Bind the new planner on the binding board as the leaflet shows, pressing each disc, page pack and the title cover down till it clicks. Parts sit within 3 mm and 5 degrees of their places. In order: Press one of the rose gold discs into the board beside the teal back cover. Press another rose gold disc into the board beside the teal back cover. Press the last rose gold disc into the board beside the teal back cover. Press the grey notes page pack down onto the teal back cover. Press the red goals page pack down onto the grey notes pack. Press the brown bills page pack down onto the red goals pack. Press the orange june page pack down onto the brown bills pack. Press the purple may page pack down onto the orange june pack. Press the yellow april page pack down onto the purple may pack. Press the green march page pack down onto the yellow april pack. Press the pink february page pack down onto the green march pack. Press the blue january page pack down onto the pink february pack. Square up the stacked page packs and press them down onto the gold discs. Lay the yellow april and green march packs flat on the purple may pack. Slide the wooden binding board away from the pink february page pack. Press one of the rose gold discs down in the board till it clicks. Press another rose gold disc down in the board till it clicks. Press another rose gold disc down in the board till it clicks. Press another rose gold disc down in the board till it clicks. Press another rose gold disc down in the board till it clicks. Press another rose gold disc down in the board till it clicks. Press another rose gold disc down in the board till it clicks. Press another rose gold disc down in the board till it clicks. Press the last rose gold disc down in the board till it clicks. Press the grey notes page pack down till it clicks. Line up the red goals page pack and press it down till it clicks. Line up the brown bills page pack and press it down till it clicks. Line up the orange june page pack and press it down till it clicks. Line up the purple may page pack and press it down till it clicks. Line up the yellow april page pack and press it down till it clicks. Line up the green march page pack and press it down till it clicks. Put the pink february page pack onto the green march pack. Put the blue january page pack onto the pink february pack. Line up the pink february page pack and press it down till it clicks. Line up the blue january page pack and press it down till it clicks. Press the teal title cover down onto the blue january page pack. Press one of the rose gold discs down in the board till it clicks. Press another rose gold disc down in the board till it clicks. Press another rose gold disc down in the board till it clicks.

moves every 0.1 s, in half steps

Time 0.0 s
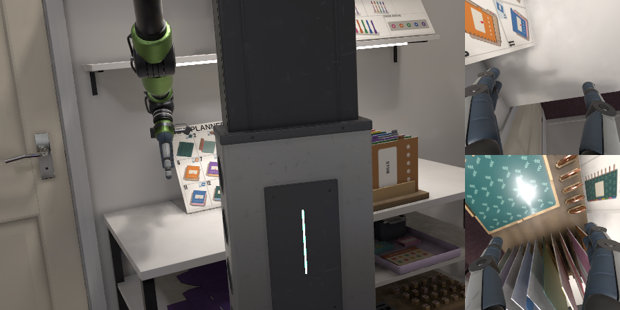C512 R554585650500600500486500599126t500425646i512574647m488574647e562499587 L444585635500600500514500401126t500575645i512426647m488426647e453499572

R500498496t500501500i500499500m500499500 L500498496
R488498501506492496500t500509500i500491500m500491500 L504506491506494501500
R471498511513480491500t500512500i500488500m500488500 L510518478519482502500
R461500517521468488500t500511500i500489500m500489500 L513526466528472502500
R464498521523460489500t500510499i500490499m500490499 L513524458532466502500
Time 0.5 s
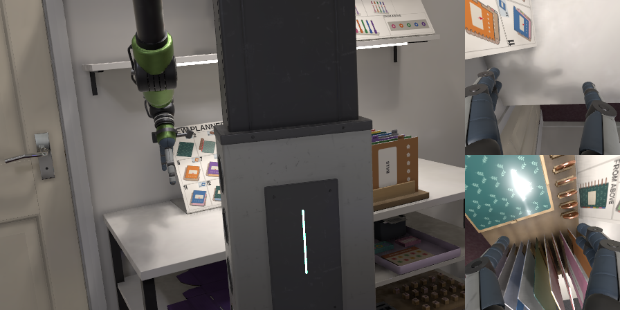C512 R549586653504600508474494596106t500438646i512561647m488561647e559500586 L446589632498599510524510403126t500575645i512426647m488426647e454507563

R475496515522458490500t500511500i500489500m500489500 L508512458531464499500
R486492511520456490500t500511500i500489500m500489500 L508502458528460497500
R493486506520456490500t500512500i500488500m500488500 L505492460524458496500
R496476500520456490500t500511500i500489500m500489500 L502484461521458497500
R492466494520456490500t500511500i500489500m500489500 L497476463520458496500
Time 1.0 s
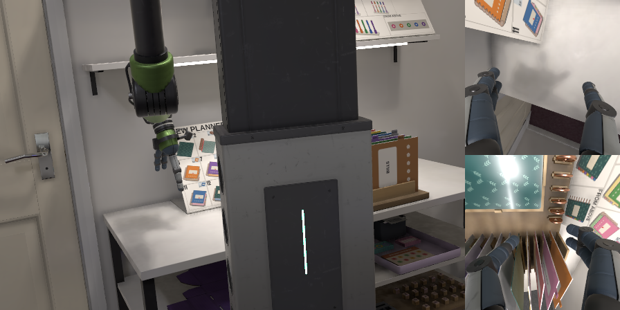C512 R546583656506597524444483581072t500455646i512544647m488544647e556507576 L447588624494596528551527418126t500575645i512426647m488426647e456519540

R488456488520456490500t500511500i500488500m500488500 L493470464516456494500
R484446482518456489500t500512500i500488500m500488500 L487466466514456493500
R481438480517456488500t500512500i500488500m500488500 L484462468512454492500
R481430478516456485500t500512500i500488500m500488500 L482460472509454491500
R486426478514456484500t500513500i500487500m500487500 L479458473507454490500
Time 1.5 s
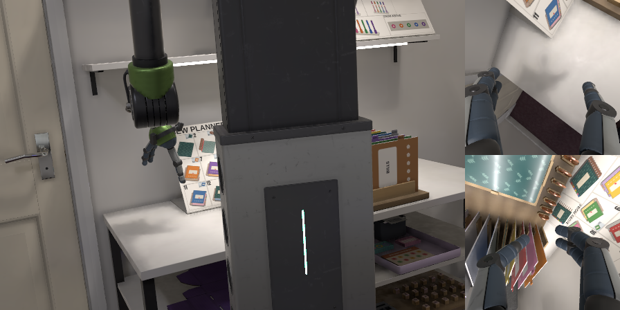C512 R543570653504592538419481556037t500472646i512527647m488527647e557516561 L443580618489594534577530443126t500575645i512426647m488426647e457524526

R504424478510456483500t500513500i500487500m500487500 L476458476505454489500
R526426481504456482500t500505499i500496499m500496499 L474458475505454489500
R559434486495458482500t500515494i500488496m500488496 L473456477504454486500
R593448490487462481500t500504499i500497499m500497499 L472454474502454486500
R620468493484464482500t500513495i500489497m500489497 L470450473500456487500
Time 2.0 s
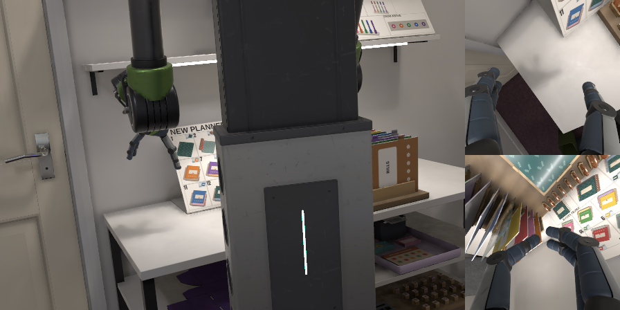C512 R553556650504592538404492528009t500487643i512514645m488514645e560520553 L437571613486594532594523473126t500575645i512426647m488426647e458525519

R632486499486464483500t500497503i500501502m500501502 L470448473500456487500
R607496501491470487500t500505499i500496499m500496499 L470446471500456487500
R564500499t500513494i500489496m500489496 L471446467500454487500
R523498497499492497500t500496502i500503501m500503501 L472442465500454487500
L472440465500454487500
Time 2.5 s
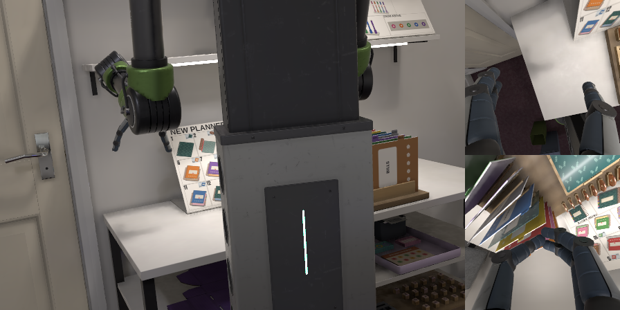C512 R569556650504594534401500512000t500493642i512509644m488509644e566521550 L431560606486595527599513506126t500575645i512426647m488426647e458525515

L472440465502454486500
L475438464500454485500
Ri500501501m500501501 L475436464500454485500
Rt500499500 L477434463500456487500
L478436466500456487500
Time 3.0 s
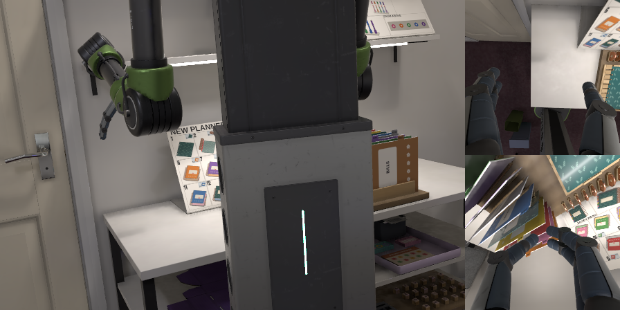C512 R569556650504594534401500512012t500485646i512514647m488514647e566521550 L425546599488597523592502539126t500575645i512426647m488426647e458525513

L478438466500456487500
L477438469500454487500
L477438474500454487500
L474440479500454485500
L473440483499456484500
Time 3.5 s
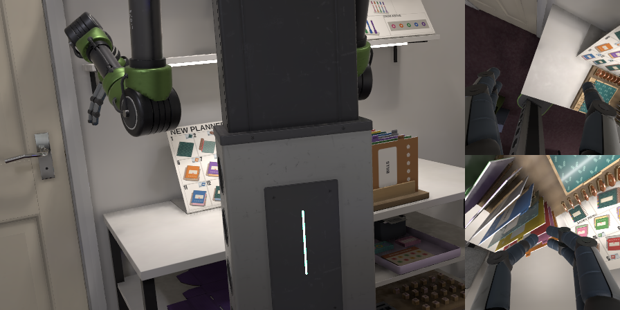C512 R569556650504594534401500512012t500485646i512514647m488514647e566521550 L420533594492598519574493567126t500575645i512426647m488426647e457525513

L471442487499456484500
L468444492497456483500
L466446498497456483500
L461446504497456483500
L456446509495456482500
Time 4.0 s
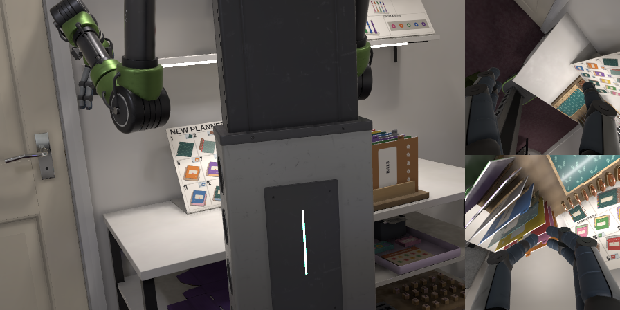C512 R569556650504594534401500512012t500485646i512514647m488514647e566521550 L413522593499599515547487587126t500575645i512426647m488426647e451524519

L454446514495456482500
L450446517491458481500
L449444520491458481500
L445440523489460482500
L444436525487460481500
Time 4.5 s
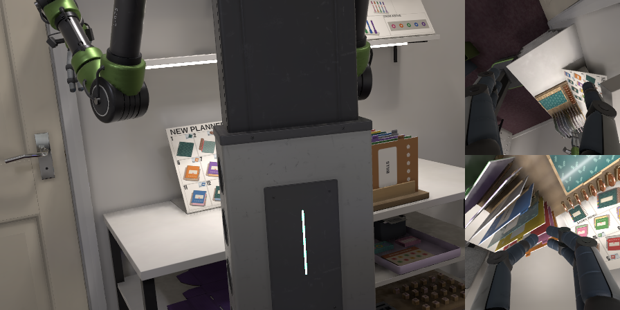C512 R569556650504594534401500512012t500485646i512514647m488514647e566521550 L402510597510599509516489598126t500573646i512426647m488426647e438519531

L447432524483462479500
L444426525481462480500
L455438526483468484500t500517494
L475464515t500508497
Lt500502499
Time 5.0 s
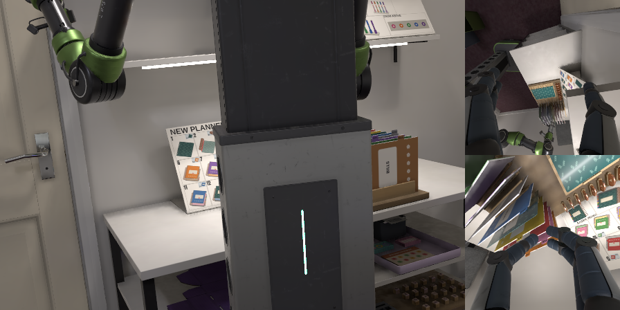C512 R569556650504594534401500512012t500485646i512514647m488514647e566521550 L393499602521598501494500600126t500577645i512426647m488426647e424509544

L503492493500498500500t500499500
L507496490
hold
hold
hold
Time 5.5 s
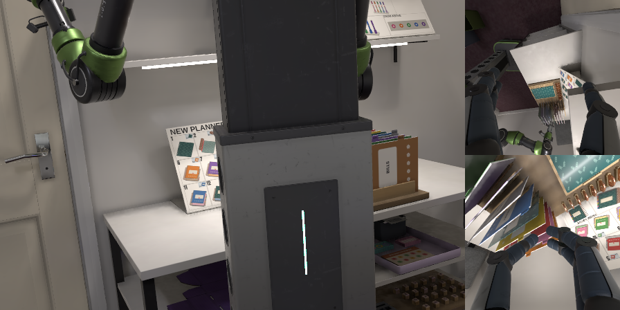C512 R569555649504594534401500512012t500485646i512514647m488514647e566521550 L394498601521598501493500600126t500575645i512426647m488426647e424509543

hold
L503500499
hold
hold
hold
